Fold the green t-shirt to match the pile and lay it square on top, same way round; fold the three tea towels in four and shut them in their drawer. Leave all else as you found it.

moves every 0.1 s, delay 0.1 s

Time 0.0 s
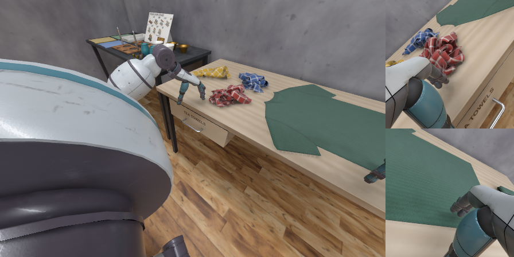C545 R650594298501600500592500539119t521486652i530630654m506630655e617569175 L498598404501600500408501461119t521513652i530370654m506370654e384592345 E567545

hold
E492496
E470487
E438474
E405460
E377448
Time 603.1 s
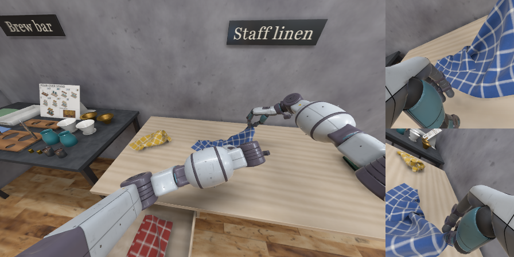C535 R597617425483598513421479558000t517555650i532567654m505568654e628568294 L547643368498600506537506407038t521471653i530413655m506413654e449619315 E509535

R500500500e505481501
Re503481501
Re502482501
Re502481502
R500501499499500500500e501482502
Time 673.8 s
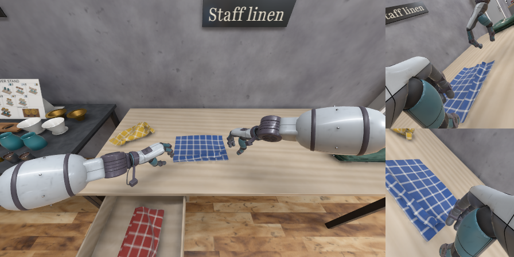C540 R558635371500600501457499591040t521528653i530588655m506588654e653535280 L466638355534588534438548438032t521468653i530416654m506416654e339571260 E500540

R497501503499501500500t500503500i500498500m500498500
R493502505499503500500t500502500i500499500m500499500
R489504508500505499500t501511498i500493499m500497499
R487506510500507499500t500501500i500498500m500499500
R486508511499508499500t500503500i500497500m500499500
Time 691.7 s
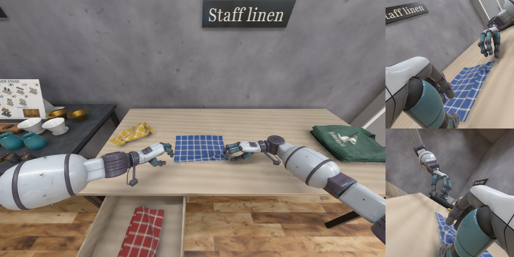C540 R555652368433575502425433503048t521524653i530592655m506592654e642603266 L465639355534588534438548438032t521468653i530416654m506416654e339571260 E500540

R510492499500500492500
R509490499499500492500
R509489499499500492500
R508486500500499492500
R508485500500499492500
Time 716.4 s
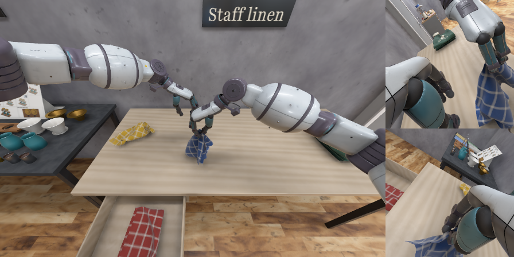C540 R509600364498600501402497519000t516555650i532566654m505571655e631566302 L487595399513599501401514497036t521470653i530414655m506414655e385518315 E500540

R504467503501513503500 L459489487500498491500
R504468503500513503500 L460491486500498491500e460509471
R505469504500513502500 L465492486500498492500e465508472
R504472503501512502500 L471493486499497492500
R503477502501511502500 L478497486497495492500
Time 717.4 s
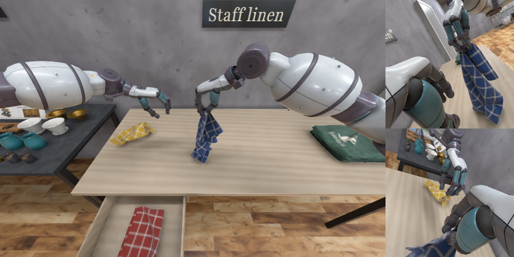C540 R512572367492600506417490555000t516555650i532565654m505571655e635554300 L460588385542591499412541474036t521470653i530414655m506414655e353528289 E500540

R502483502500504500500 L490498488492489492500
R502484502501505500500 L490499488492488492500
R502484503501505500500 L490499489492488493500
R502484503501505500500 L490498489492488493500
R502485502501505500500 L490498489492488492500
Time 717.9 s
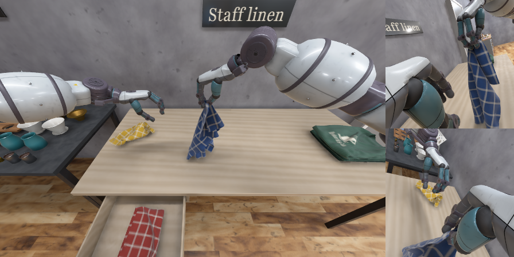C540 R513563369492599507422489562000t516555650i532565654m505571655e635549301 L455586379554584497427546450036t521470653i530414655m506414655e344530277 E500540

R502486502501505501500 L491500489492488492500
R501485502500505501500 L491500489492488493500
R501485502500505500500 L491499489492488493500
R502486502501504500500 L492499490492488492500
R502487502501504500500 L492500490492488492500
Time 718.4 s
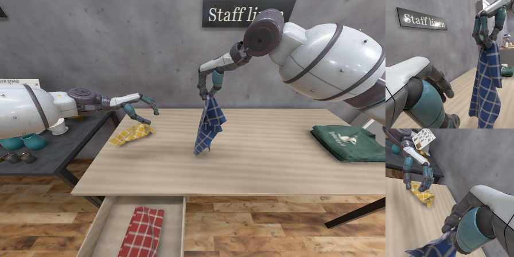C540 R514555370492599509428488569000t516555650i532565654m505571655e635545302 L450585373566575498447545428036t521470653i530414655m506414655e338533265 E500540

R502487502501505500500 L493500489492489493500
R501487502501505500500 L493499490492489493500
R501489502501505501500 L493499491492488493500
R501489502500505501500 L494500491492488493500
R501490502500505500500e499490501 L494500491492488493500
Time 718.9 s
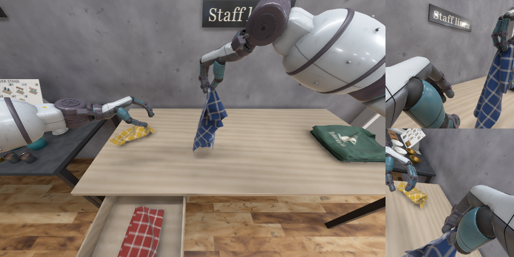C540 R515549371491599511435486575000t516555650i532565654m505571655e634542302 L447584368576565503471538412036t521470653i530414655m506414655e333535254 E500540

R501490502501504500500 L495500491492488493500
R501491502501504500500 L495500491492488493500
R502491502501505500500 L495501492492488493500
R501492502501505501500 L496500494492488493500
R501493502501505501500 L497500494492488493500
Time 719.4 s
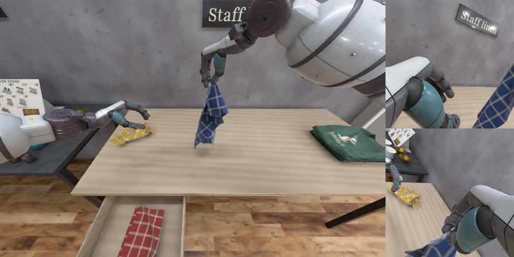C540 R515544372492599513442485580000t516555650i532565654m505571655e634539303 L444584364582555512496527404036t521470653i530414655m506414655e331534245 E500540

R501495502501505500500 L497500494492488493500
R501495502501505500500 L498501495492488493500e497502491
R501496502500505500500 L498501496492488493500e499506491
R501496502500504500500 L498502496492489493500e499508491
R501496501501504500500 L499499497493490494500e499507493
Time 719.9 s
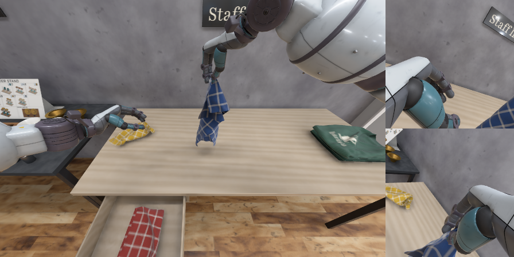C540 R516540373492599514449484585000t516555650i532565654m505571655e633536303 L443583362586546523521511403036t521470653i530414655m506414655e329534240 E500540

R501500501501504500500 L500502497494491495500
L501501499496493496500
R500500501500502500500 L500500500497495497500e500505499
L500500500498497499500
R500500500
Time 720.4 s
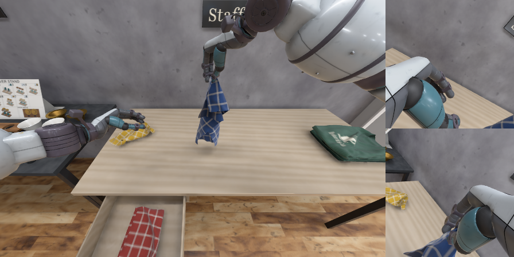C540 R516540374492598515454483587000t515555650i532565653m505571655e632536304 L443584361585542531534500406036t521470653i530414655m506414655e329538239 E500540

hold
hold
L500500500
hold
hold
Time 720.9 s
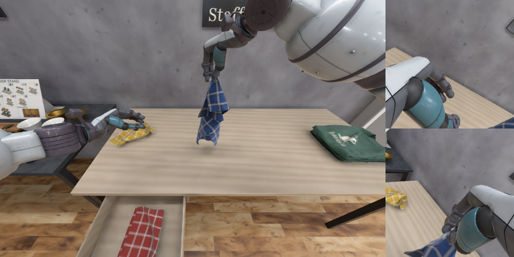C540 R516540374492598515454483587000t515555650i532565653m505571655e633536304 L443583361585542531534500406036t521470653i530414655m506414655e329537239 E500540

hold
hold
hold
hold
hold
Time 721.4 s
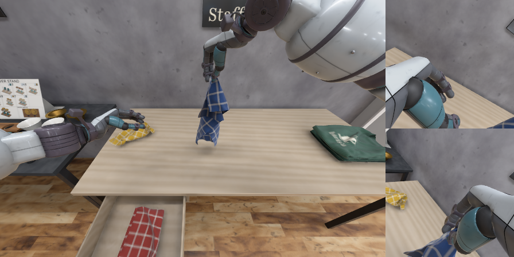C540 R516540374492599515454483587000t515555650i532565653m505571655e633536304 L443583361585542531534500406036t521470653i530414655m506414655e329537239 E500540

hold
hold
hold
hold
hold
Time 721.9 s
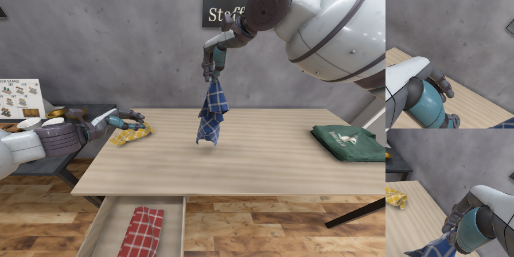C540 R516540374492599515454483587000t515555650i532565653m505571655e633536304 L443583361585542531534500406036t521470653i530414655m506414655e329537239 E500540

hold
hold
L506496498500500499500t500498500i500502500m500502500
L513493495501499499500t500497500e501504503
L521490493501498499500t501487497i500509498m500505498e501508506
L526488492501498498500t500499500i500501500m500501500
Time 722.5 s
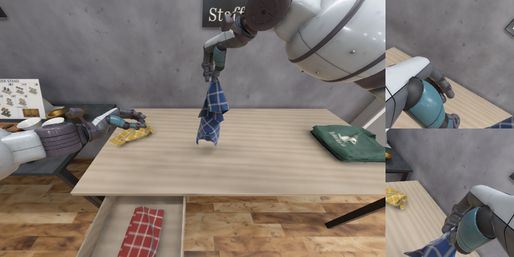C540 R516540374492599515454483587000t515555650i532565653m505571655e633536304 L446581360585541532535500406031t521468653i530416655m506416655e329539241 E500540

L530487493501498497500
L532488494501498497500
L532489495502498497500
L532491497502497497500
L531493498501497497500e509510530
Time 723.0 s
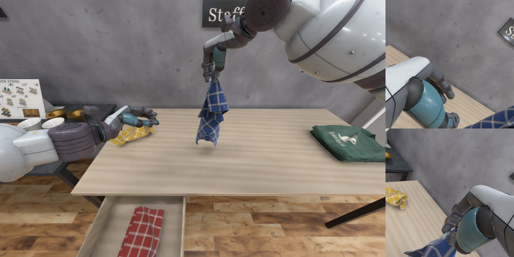C540 R516540374492599515454483587000t515555650i532565653m505571655e633536304 L463575357586536537539500408030t521467653i530417655m506417655e333539254 E500540

L531494499501498497500e511517530
R500500500500500501500 L530497501502498497500e513521531
L530497503502498497500e515523532
L529498503502497497500e517525532
L529498504502497497500e519525532
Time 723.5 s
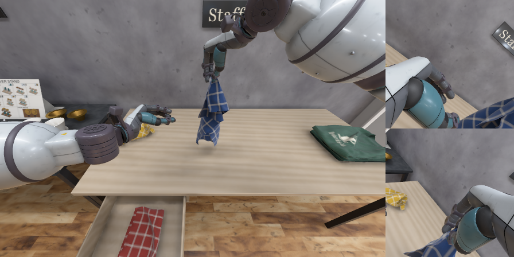C540 R516541374492598515454483587000t515555650i532565653m505571655e633537304 L479573358586531541543500410030t521467653i530417655m506417655e340550271 E500540

L528499504502497497500e519527530
L528501505501498497500e522529529
L527503508501499498500e523532526
L527504511501499499500e524536523
L527507513e526540521
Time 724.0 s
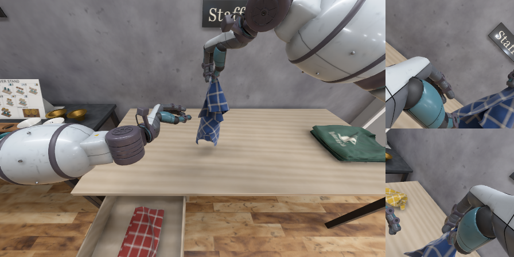C540 R516540374492598515454482587000t515555650i532565653m505571655e633536304 L494572361585527545547500412030t521467653i530417655m506417655e352566285 E500540

L526509514e527541518
L524510513e526538514
L520507511e523531511
L515504508e517520509
L511503505e511510507
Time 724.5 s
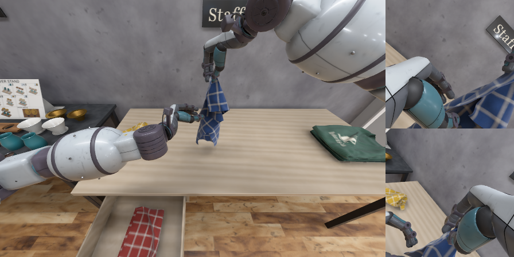C540 R516540374492598515454482587000t516555650i532565653m505571655e633537303 L506577368585526545547500412030t521467653i530417655m506417655e365583293 E500540

L506501503
hold
hold
hold
hold
hold
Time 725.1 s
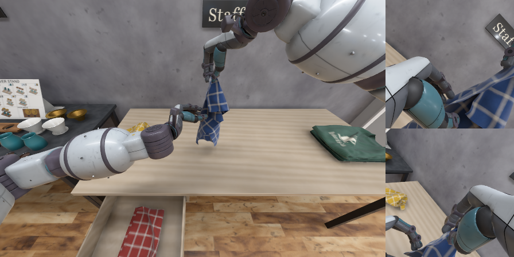C540 R516541374492598515454482587000t516555650i532565653m505571655e633537304 L508577369585526546547500412030t521467653i530417655m506417655e366584294 E500540

L501500500t500499500i500502500m500502500
L501501500t500496500i500505500m500505500
L501502501i500505500m500505500
L502502501t500496500i500505500m500505500
L502501501t500496500i500505500m500505500
L502501501t500496500i500505500m500505500
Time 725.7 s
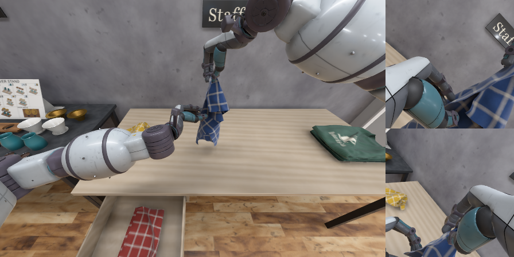C540 R516541374492598515454482587000t516555650i532565653m505571655e633537304 L509578369585526546547500412018t522462653i530424655m506424655e367585294 E500540

L502501501t500496500i500506500m500505500
L502502501t500496500i500506500m500505500
L502502501t500496500i500506500m500505500
Lt500496500i500506500m500506500
L501500500t500496500i500506500m500506500
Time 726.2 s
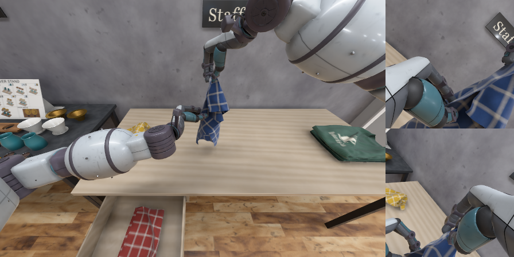C540 R516541374492598515454482587000t516555650i532565653m505571655e633537303 L510579370585526546547500412003t522456653i530433655m506432655e368585295 E500540

Lt500496500i500507499m500506499
Lt500495500m500506500
Lt500494500
Lt500497499i500503499m499500500
Lt501483494i499513495m500505497
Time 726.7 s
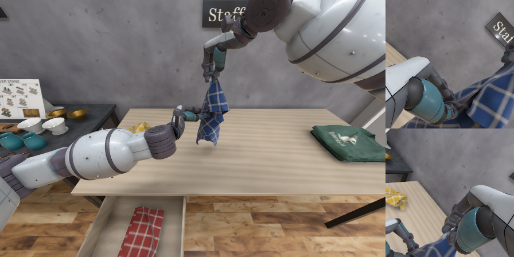C540 R516541374492598515454482587000t516555650i532565653m505571655e633537304 L510579370585526546547500412000t522454654i530436655m506438655e368585295 E500540

Lt503468487i499523490m501511494
Lt505458480i498529486m502514492
Li499529486
hold
L500501500m503509495
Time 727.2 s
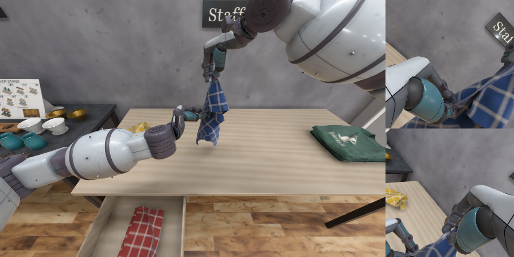C540 R516541374492598515454482587000t515555650i532565653m505571655e633537304 L510579370585526546547500412000t521451653i530438655m504443652e368585295 E500540

hold
hold
Lm500510494
hold
hold
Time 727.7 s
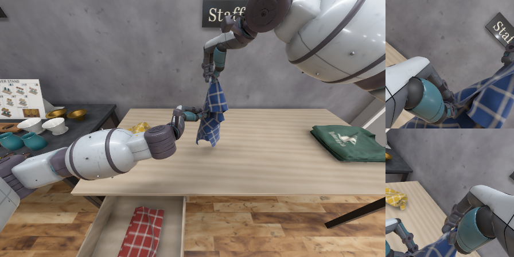C540 R516541374492598515454482587000t515555650i532565653m505571655e633537304 L510579370585526546547500412000t522451654i530438655m510442653e368585295 E500540

hold
hold
hold
hold
hold
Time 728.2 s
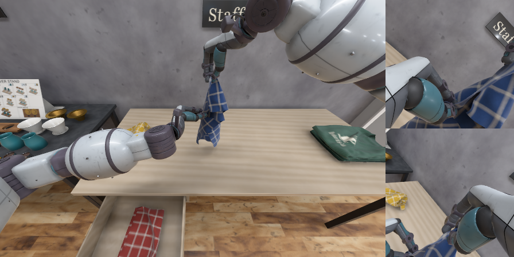C540 R516541374492598515454482587000t515555650i532565653m505571655e633537304 L510579370585526546547500412000t522451654i530438655m510442654e368585295 E500540

hold
hold
hold
hold
hold
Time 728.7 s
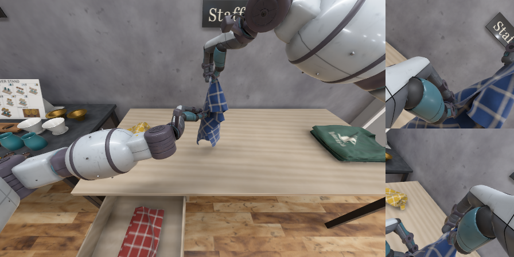C540 R516541374492598515454482587000t515555650i532565653m505571655e633537304 L510579370585526546547500412000t522451654i530438655m510442654e368585295 E500540

hold
hold
hold
hold
hold
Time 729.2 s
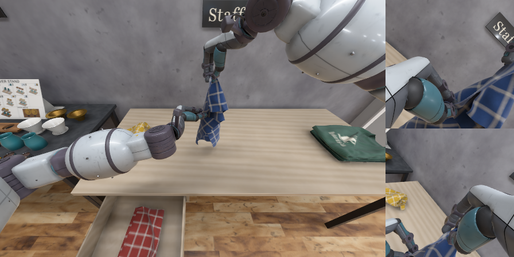C540 R516541374492598515454482587000t515555650i532565653m505571655e633537304 L510579370585526546547500412000t522451654i530438655m510442654e368586295 E500540

hold
hold
hold
hold
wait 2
L495497499499499502500
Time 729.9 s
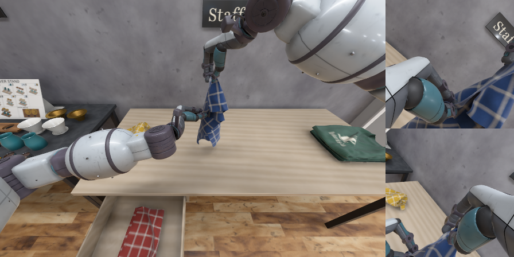C540 R516541374492598515454482587000t515555650i532565653m505571655e633537304 L510579370585526546547500412000t522451654i530438655m510442654e368585295 E500540

R501499499 L488493498497498505500
R501499497 L482488498495497508500e489474502
R501500496 L478486497494497510500e487468502
R502500496 L476484496493496511500e488466502
R502500497 L476484496492495512500e492467504
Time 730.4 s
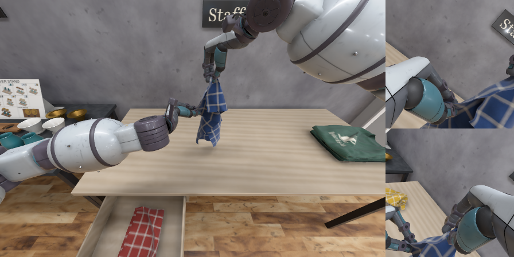C540 R517541373492598515454482587000t515555650i532565653m505571655e634537303 L500574369578541547552499415000t522451654i530438655m510441654e363573295 E500540

R502499497 L480483498492495513500e497467508
R502501497 L485484498493497514500e500470510
R502501498501501500500 L489484498497500514500e499473507
R502500498502501500500 L491485498501504514500
R501500497502502501500 L492485497503506514500
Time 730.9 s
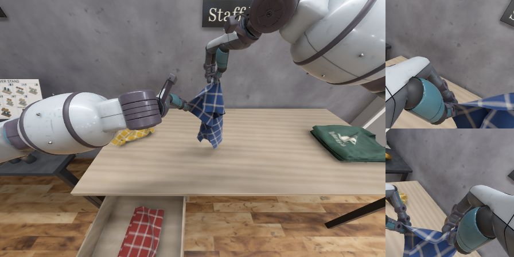C540 R518541371492598517455481587000t515555650i532565653m505571655e635537301 L491566367564561546554506416000t522451654i530438655m510441654e361558297 E500540

R501501496502502501500 L492486497503506514500
R501502497502502501500 L493486498504506514500
R502502498502502501500 L494487498504506514500
R502502498502502501500 L494487498503506514500e496480498
R502502498502501500500 L494487498503506513500e496479497
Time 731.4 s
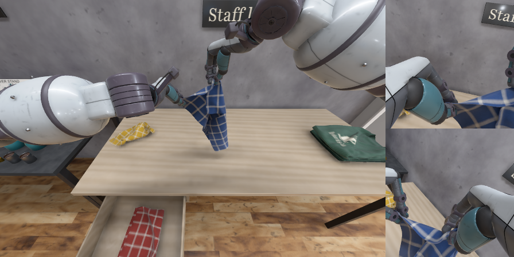C540 R519541370490597521459477588000t515555650i532565653m505571655e637538300 L487559366551574544540525412000t522451653i530438655m510441654e359549297 E500540

R501503497502501500500 L495486498503506513500
R501504497502502501500 L495487498503506514500
R501504498502502501500 L496488499504507514500
R502504498502502501500 L497488499504507513500
R502504498502502501500 L497488498503506513500
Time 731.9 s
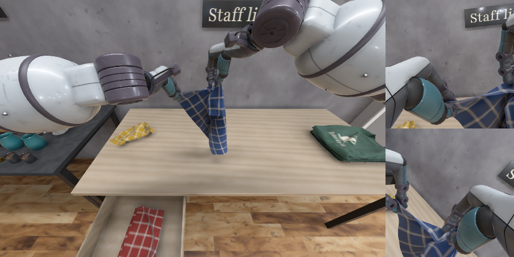C540 R519543369489596525462473588000t515555650i532565653m505571655e639540298 L484553365537582544522539410000t522451653i530438655m510441654e358540296 E500540

R502504498502502501500 L497488498503506513500
R502504498502502500500 L498488498503506514500e500484500
R502505498503502500500 L498489499504506514500e500482499
R502505499 L498489499504506514500
R502506499502502501500 L498490499503506513500
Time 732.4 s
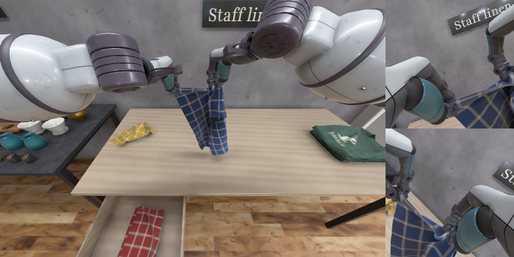C540 R520546368489595529465469588000t516555650i532565654m505571655e640542297 L483547364521586547501547412000t522451653i530438655m510441653e359532296 E500540

R502505499502502501500 L499491499503506512500
R502505500 L499492499503505511500
R503504501501501500500 L498494499502504508500
R503503501 L498496500501503506500
R503502500501501499500
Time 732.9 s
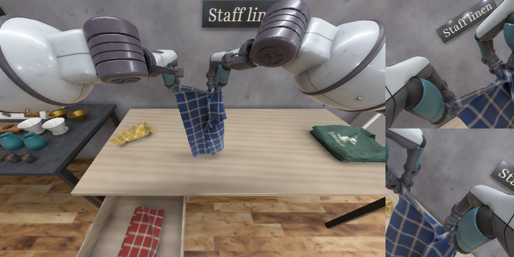C540 R519548368487594532467466588000t516555650i532565654m505571655e641544296 L483544364510587549485550415000t522451654i530438655m510441653e360528297 E500540

hold
hold
hold
hold
hold
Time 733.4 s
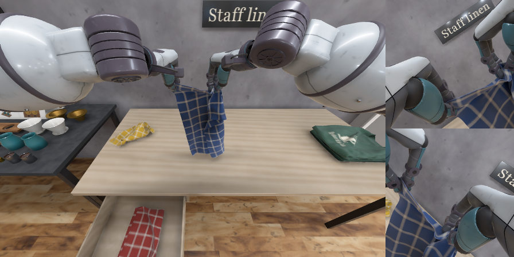C540 R519548367488594532467465588000t516555650i532565654m505571655e641544296 L483544364509587549485550415000t522451654i530438655m510441653e360528297 E500540

hold
hold
hold
hold
hold
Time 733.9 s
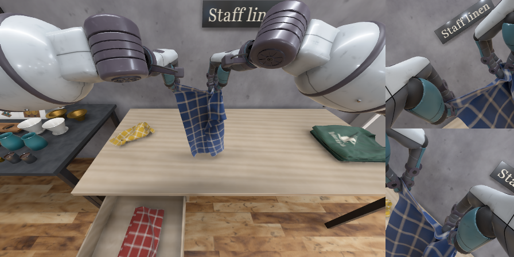C540 R519548367488594532467465588000t516555650i532565654m505571655e641544296 L483544364509587549485550415000t522451654i530438655m510441653e360528297 E500540

hold
hold
hold
hold
hold
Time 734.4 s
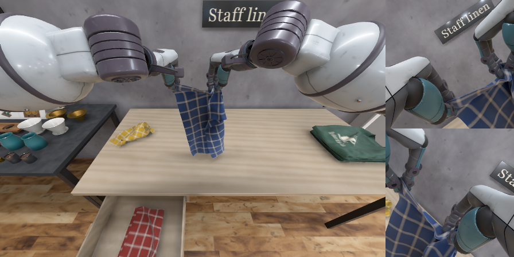C540 R519548367488594532467465588000t516555650i532565654m505571655e641544296 L483544364509587549485550415000t522451654i530438655m510441653e360528297 E500540

hold
hold
hold
hold
hold
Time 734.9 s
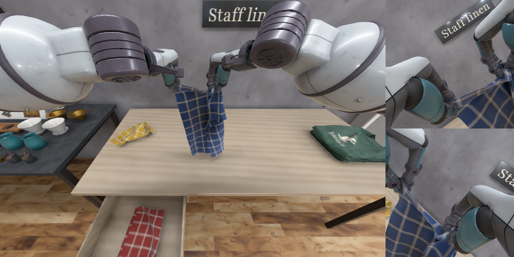C540 R519548367488594532467465588000t516555650i532565654m505571655e641544296 L483544364509587549485550415000t522451654i530438655m510441653e360528297 E500540

hold
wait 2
R502501501
R501501501t509525489i497482492m501486494
R500502502t507508497i497494497m501494496
R500501501t506495502i497502500m501497498
